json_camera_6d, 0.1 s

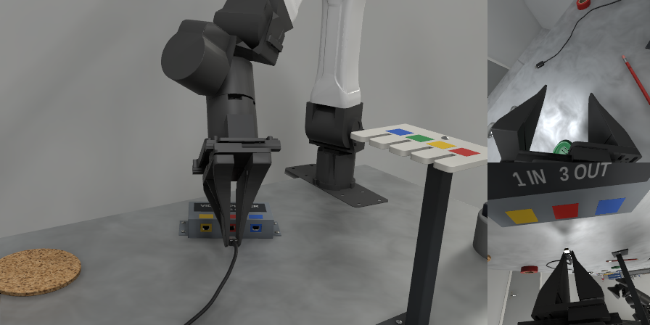R -13 85 672, 7 95 -32, 98 0 19, 11. L 243 146 291, -81 55 20, 38 24 89, 75. Camera 1178, 4 -95 -31
{"right": {"position": [-0.013, 0.085, 0.672], "rotation": [-0.181, 0.326, 0.928, 0.981, -0.003, 0.192], "gripper": 0.011}, "left": {"position": [0.243, 0.146, 0.291], "rotation": [-0.446, -0.796, 0.409, 0.382, 0.243, 0.892], "gripper": 0.075}}

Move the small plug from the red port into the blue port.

{"right": {"position": [-0.013, 0.086, 0.685], "rotation": [-0.164, 0.270, 0.949, 0.985, -0.007, 0.173], "gripper": 0.000}, "left": {"position": [0.243, 0.146, 0.291], "rotation": [-0.446, -0.796, 0.409, 0.382, 0.243, 0.891], "gripper": 0.075}}
